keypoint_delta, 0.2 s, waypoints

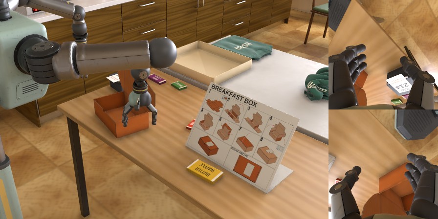R -102 874 1389, -4 100 3, -100 -4 2, 100, tips 0 -60 145, 23 58 147, 0 58 147, -23 58 147. L -419 873 1869, 2 99 -12, 8 12 99, 75, tips 0 47 145, 23 -45 146, 0 -46 146, -23 -46 147. Base. Camera 1011, 0 51 86, 100 0 0

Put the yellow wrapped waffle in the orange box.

R517500480501500526498501467t500499500i500500500m500500500r500500500 L462503536514496513479505509t500500500i500500500m500500500r500500500 B500500500
